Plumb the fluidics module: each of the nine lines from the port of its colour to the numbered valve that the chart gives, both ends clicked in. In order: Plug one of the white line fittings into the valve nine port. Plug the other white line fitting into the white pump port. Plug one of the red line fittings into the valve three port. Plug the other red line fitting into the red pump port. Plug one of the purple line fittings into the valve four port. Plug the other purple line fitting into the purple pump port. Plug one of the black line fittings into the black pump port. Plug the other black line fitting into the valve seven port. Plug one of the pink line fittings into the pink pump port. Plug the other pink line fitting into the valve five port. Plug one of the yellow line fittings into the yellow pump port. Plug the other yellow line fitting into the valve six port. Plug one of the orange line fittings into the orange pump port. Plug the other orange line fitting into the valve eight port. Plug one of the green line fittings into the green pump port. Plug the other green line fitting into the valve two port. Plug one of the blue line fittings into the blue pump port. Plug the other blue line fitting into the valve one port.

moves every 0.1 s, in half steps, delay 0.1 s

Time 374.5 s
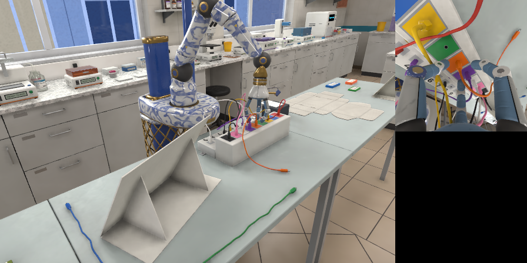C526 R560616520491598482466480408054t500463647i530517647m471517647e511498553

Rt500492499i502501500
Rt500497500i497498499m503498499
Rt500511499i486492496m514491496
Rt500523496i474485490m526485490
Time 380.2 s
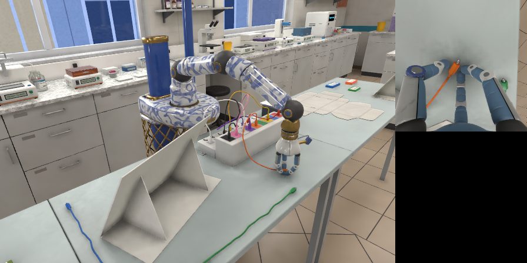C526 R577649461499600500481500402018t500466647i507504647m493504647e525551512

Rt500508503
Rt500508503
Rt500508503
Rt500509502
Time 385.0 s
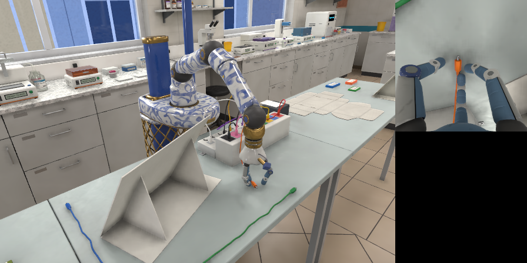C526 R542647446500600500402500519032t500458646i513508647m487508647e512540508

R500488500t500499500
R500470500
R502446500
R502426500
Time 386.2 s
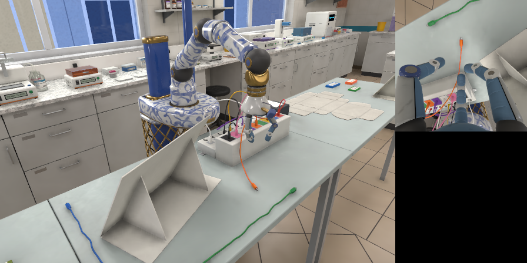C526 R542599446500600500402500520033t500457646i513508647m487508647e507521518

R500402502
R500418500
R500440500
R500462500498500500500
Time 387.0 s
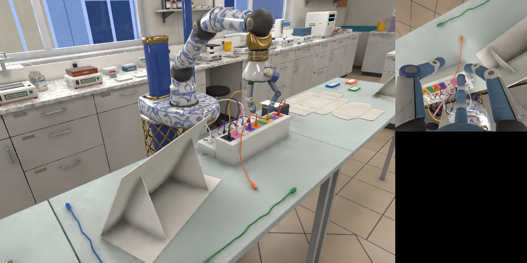C526 R542576446500600499402500520033t500457646i513508647m487508647e507517520

hold
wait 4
B495500500
B483501500
B470502500
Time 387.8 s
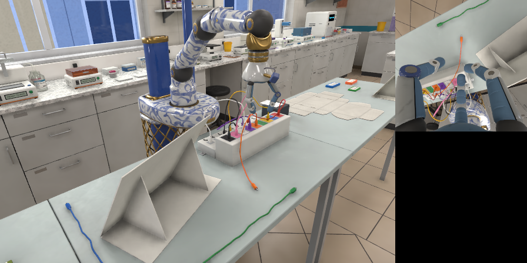C526 R542577447500600499402500520033t500457646i513508647m487508647e506518521

B463503500
B468503500
B483501500
R503504496
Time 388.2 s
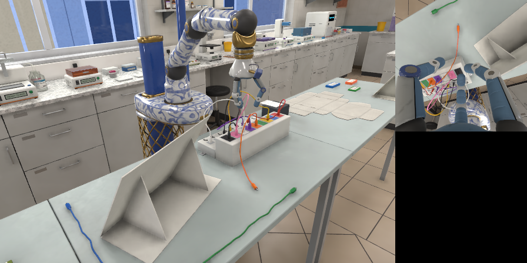C526 R533576459500600499402500520033t500457646i513508647m487508647e498518531

hold
hold
hold
hold
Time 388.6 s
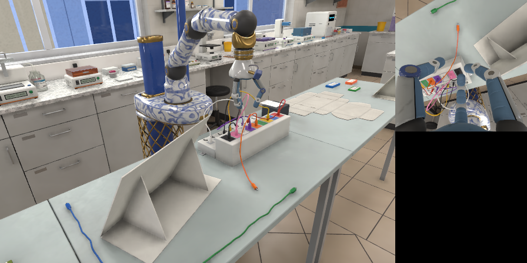C526 R533576458500600499402500520033t500457646i513508647m487508647e498517532

hold
R500504500500490500500
R500510498500476500500
R503520496500456500500
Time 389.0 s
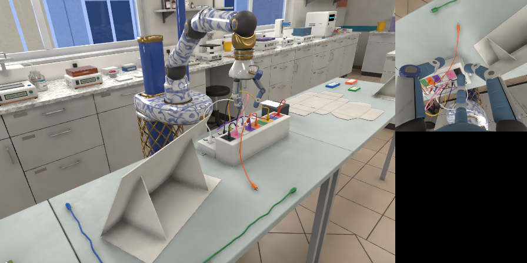C526 R533577458500600499401500515033t500457646i513508647m487508647e498517532

R505526497500440502500
R505534497500422502500
R505538495500412502500
R504540493500406500500
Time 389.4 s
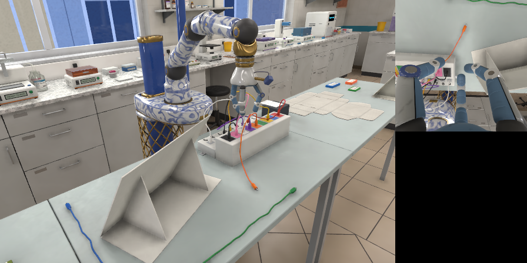C526 R534583457500600499405499467033t500457646i513508647m487508647e497519531

R505542495500404500500
R505542495500406500500
R505540495500406500500
R505540495500406500500
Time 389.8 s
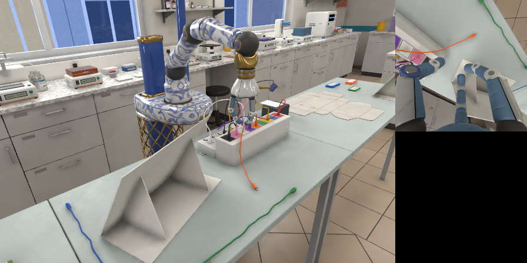C526 R535592456500600500448500415033t500457646i513508647m487508647e496522528

R505540495500406502500
R506540493500406502500
R506540493500406500500e488524479
R505542495500404500500
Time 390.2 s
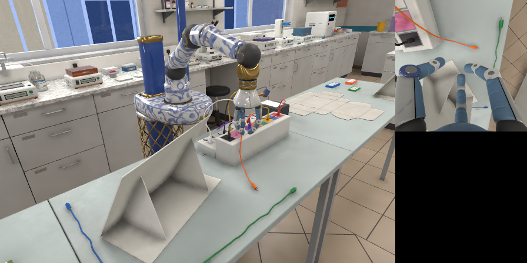C526 R537601455499600500514500401033t500457646i513508647m487508647e495526524

R505542495500406500500
R505540495500406500500
R505540495500406500500
R505540495500406500500
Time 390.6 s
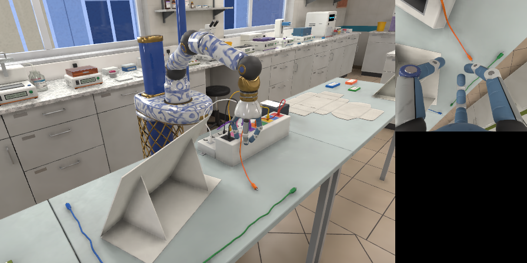C526 R538609454499600500574501433033t500457646i513508647m487508647e493531520

R505542495502406500500
R506542493502406500500
R506542493500404500500
R505540495500404500500
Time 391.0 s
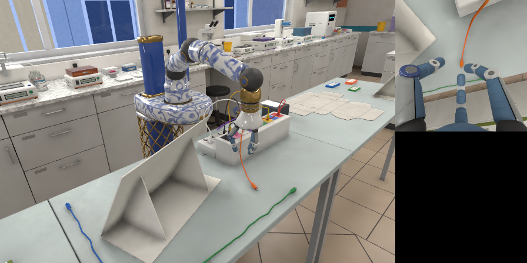C526 R539618453499600501600501495033t500457646i513508647m487508647e493538517

R503540495500406500500
R503540495500408498500
R505540495500406498500
R505540495500404498500e497538487
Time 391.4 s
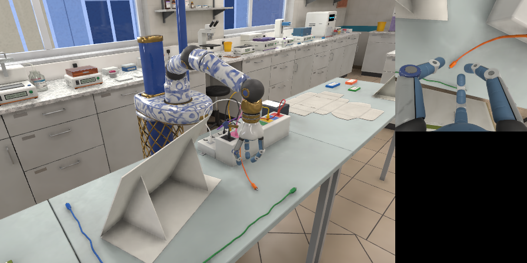C526 R540627452499600502580500560033t500457646i513508647m487508647e493544514

R505542495500404500500e498542487
R505542495500406500500
R505540495500408498500
R505536495500418498500
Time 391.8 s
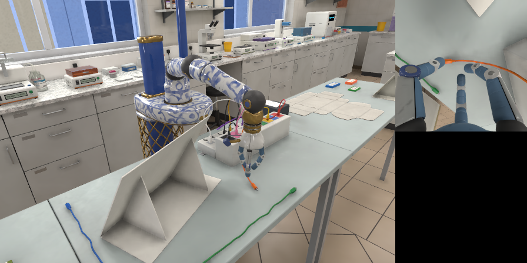C526 R541636451498600502523498597033t500457646i513508647m487508647e493553512

R503530495500428498500
R503522496500446500500
R502516498500466500500
R502506500498484500500
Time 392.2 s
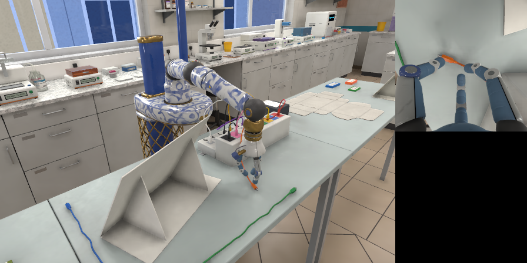C526 R541642450498600502476497597033t500457646i513508647m487508647e494560511

hold
hold
hold
Rt500496500
hold
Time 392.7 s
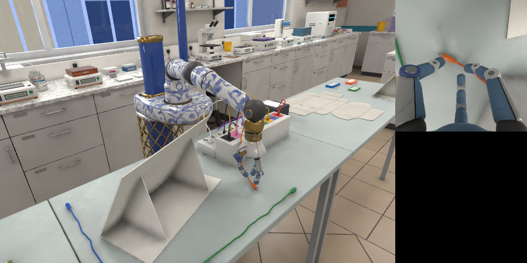C526 R542642450498600501472498596033t500457646i513508647m487508647e494560511

hold
hold
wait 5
R500508492500496498500
R501514486502492498500
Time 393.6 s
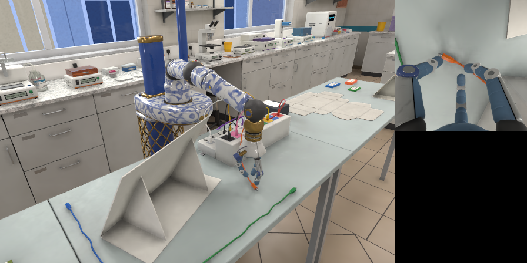C526 R542642450499600501472498596036t500453646i513508647m487508647e494560511

R500518490
R501516496500498500500
R500514500
R500514500
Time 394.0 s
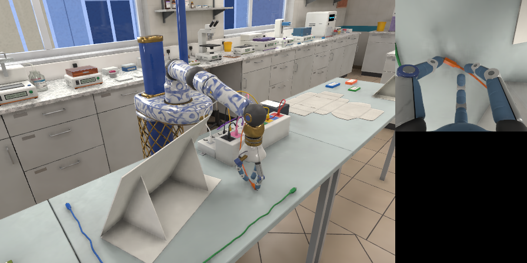C526 R542645448499600503469497595036t500453646i513508647m487508647e497565511

R500512500
R500508500
Rt500502501
Rt500503501
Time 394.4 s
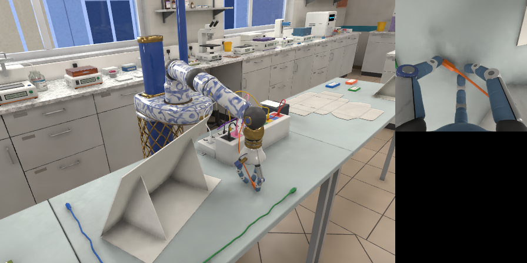C526 R542648448499600502469498595036t500452646i513508647m487508647e497567511

Rt500504501
hold
Ri494496500m506496500
Rt500501499
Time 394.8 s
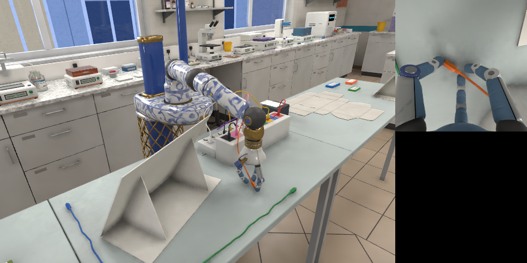C526 R542648448499600502469498595034t500455647i513508647m487508647e497566511

Rt500499499m505497500
Rt500498499
Rt500497499
Rt500497499
Rt500498500
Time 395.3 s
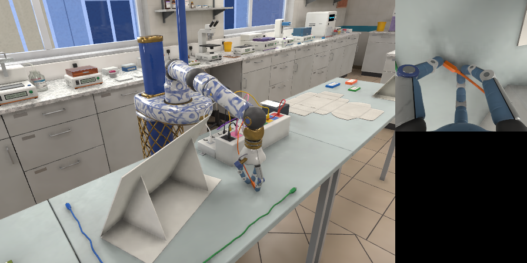C526 R542648448499600502469498595027t500452646i508504647m493504647e497567511

Rt500500501
Rt500502501
Rt500504502
Rt500506501
Rt500506501
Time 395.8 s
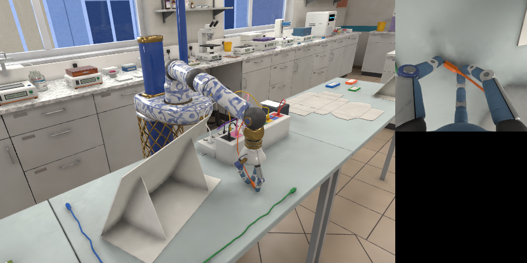C526 R542648448499600502469498595027t500453647i508504647m493504647e497567511

Rt500504500
R500500500498500500500t500500499
R500498500486500497500t500495498
R498496502473500492500t500494498
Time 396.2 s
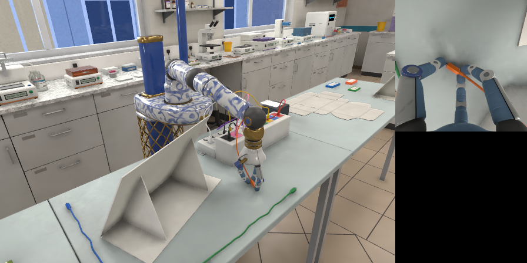C526 R542648448499600501469499595024t500457647i508504647m493504647e497566511

R495494505466500489500
R497492505460500486500t500499501
R499488506452500484500t500501501e475402523
R498484508453500482500
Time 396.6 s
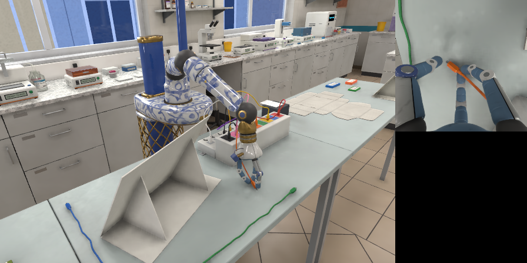C526 R542647447507596474470527591028t500452646i508504647m493504647e486548511

R500484510460498484500
R500488508476500489500
R503492507491500496500
hold
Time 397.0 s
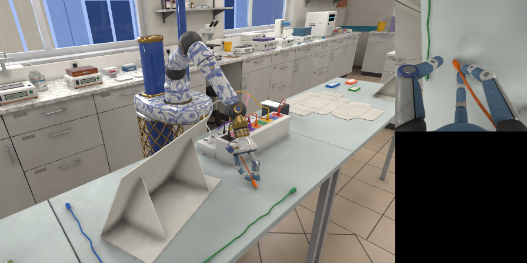C526 R542644448516586451473551582027t500453647i508504647m493504647e491532519

hold
R500500498t500508500
Rt500506502
Rt500504503
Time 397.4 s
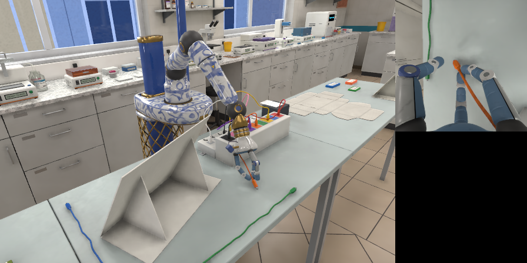C526 R542644448516586451473551581024t500457647i508504647m493504647e492531520

Rt500504503
Rt500506502
Rt500509501
Rt500510500
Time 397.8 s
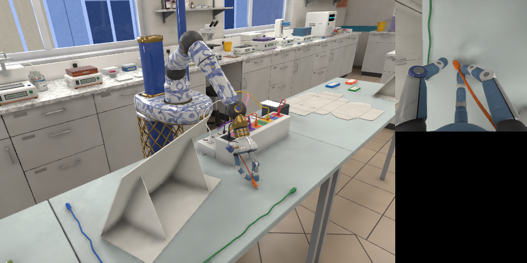C526 R542644448516586451473551582020t500463650i508504647m493504647e492531520

Rt500511499
Rt500511499
Rt500511498
Rt500511498
